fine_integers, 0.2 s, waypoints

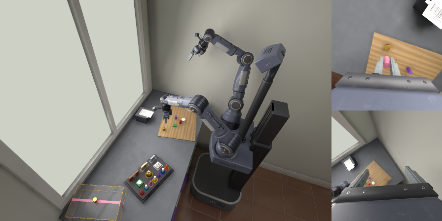R 462 -323 512, 41 -23 -88, -49 -87 0, 105. L 551 66 125, 0 0 -100, 41 -91 0, 18. Base. Camera 211 963 1169, 26 -67 -70, -93 -36 0
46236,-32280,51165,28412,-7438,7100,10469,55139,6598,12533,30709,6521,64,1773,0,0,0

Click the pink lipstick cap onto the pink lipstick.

46254,-32247,51178,28402,-7433,7098,10469,54289,12078,13480,30731,6526,13,24,2,-9,-2
